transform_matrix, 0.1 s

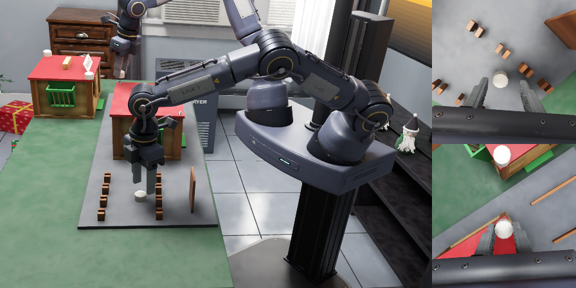R 447 -465 200, 11 -18 -98, -84 -55 0, 28. L 598 -27 59, 0 1 -100, -8 100 1, 52. Base. Camera 1052 793 660, -57 -69 -45, -80 60 8
right matrix: 0.534 -0.838 0.115 0.447 -0.819 -0.546 -0.176 -0.465 0.210 0.000 -0.978 0.200; gripper: 0.028
left matrix: -0.997 -0.081 -0.003 0.598 -0.081 0.997 0.007 -0.027 0.002 0.007 -1.000 0.059; gripper: 0.052
base: 0.000 0.000 0.000

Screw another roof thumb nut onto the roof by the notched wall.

right matrix: 0.534 -0.838 0.115 0.447 -0.819 -0.546 -0.177 -0.464 0.211 0.000 -0.978 0.201; gripper: 0.000
left matrix: -0.996 -0.087 -0.007 0.602 -0.087 0.996 0.000 -0.033 0.007 0.000 -1.000 0.056
